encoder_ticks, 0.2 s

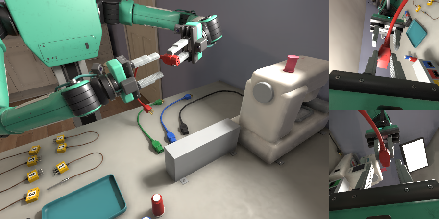R joints 47 13 -45 83 -56 37 -156, 665 113 298, 14 97 18, 8 -19 98, 48. L joints 69 54 -68 92 147 -47 21, 666 171 311, 20 -96 -20, -9 19 -98, 26. Torso joints 572. Camera 1073 -150 466, -69 48 -54, 60 80 -5
2587,2199,1534,2994,1409,2473,268,48,2830,2663,1277,3090,3717,1519,2285,26,572

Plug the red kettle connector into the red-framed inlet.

2587,2199,1534,2995,1409,2473,269,48,2830,2663,1277,3090,3718,1518,2285,0,572
